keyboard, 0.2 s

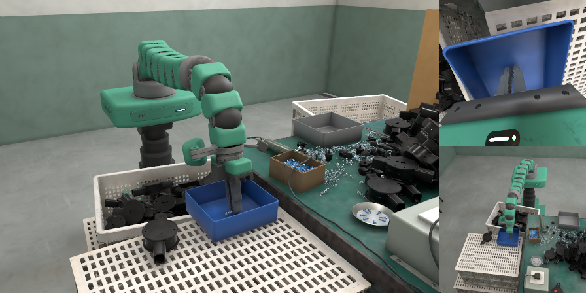R 36 489 770, 11 98 -18, 51 -21 -83, 7. Camera 473, 0 40 92, 100 0 0

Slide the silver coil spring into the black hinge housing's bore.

> r10 w1 x3
